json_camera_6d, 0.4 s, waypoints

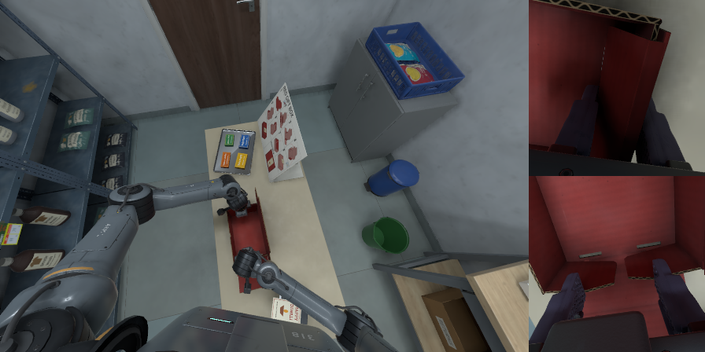R -62 356 761, -1 36 93, 98 -20 8, 67. L -108 173 894, 0 37 93, -21 -91 36, 36. Base. Head 9 69. Camera 917, 0 -36 -93
{"right": {"position": [-0.062, 0.356, 0.761], "rotation": [-0.213, -0.911, 0.352, 0.977, -0.196, 0.084], "gripper": 0.067}, "left": {"position": [-0.108, 0.173, 0.894], "rotation": [-0.978, 0.195, -0.078, -0.210, -0.910, 0.358], "gripper": 0.036}, "base": [0.000, 0.000, 0.000], "head": [0.150, 1.200]}

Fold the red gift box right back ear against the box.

{"right": {"position": [-0.060, 0.360, 0.767], "rotation": [-0.213, -0.911, 0.353, 0.977, -0.199, 0.077], "gripper": 0.067}, "left": {"position": [-0.108, 0.169, 0.885], "rotation": [-0.978, 0.195, -0.077, -0.210, -0.910, 0.357], "gripper": 0.028}, "base": [0.000, 0.000, 0.000], "head": [0.149, 1.200]}
